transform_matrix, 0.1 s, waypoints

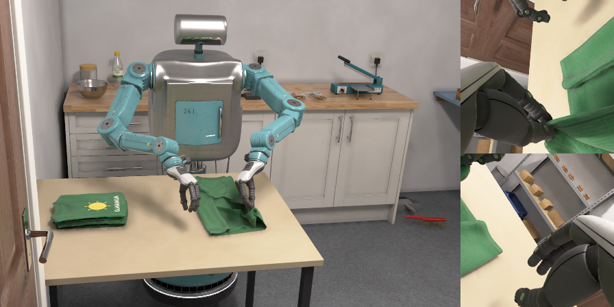R 678 -115 79, 31 4 -95, 86 41 30, 31, tips 15 24 124, 21 70 125, 4 69 125. L 691 84 87, 35 14 -92, -56 82 -9, 0, tips 15 -37 126, 21 -52 126, 4 -51 126. Base. Camera 2229 -355 856, -91 22 -35, 21 98 5
right matrix: -0.399 0.862 0.313 0.678 0.912 0.408 0.037 -0.115 -0.096 0.300 -0.949 0.079; gripper: 0.031; thumb: 0.015 0.024 0.124; index: 0.021 0.070 0.125; middle: 0.004 0.069 0.125
left matrix: -0.747 -0.564 0.352 0.691 -0.552 0.821 0.143 0.084 -0.370 -0.088 -0.925 0.087; gripper: 0.000; thumb: 0.015 -0.037 0.126; index: 0.021 -0.052 0.126; middle: 0.004 -0.051 0.126
base: 0.000 0.000 0.000

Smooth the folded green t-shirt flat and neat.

right matrix: -0.399 0.862 0.313 0.678 0.912 0.409 0.037 -0.115 -0.096 0.300 -0.949 0.078; thumb: 0.015 0.025 0.124; index: 0.021 0.070 0.126
left matrix: -0.748 -0.567 0.346 0.698 -0.555 0.820 0.143 0.059 -0.365 -0.085 -0.927 0.070; thumb: 0.016 -0.054 0.120; index: 0.020 -0.042 0.122; middle: 0.004 -0.046 0.124
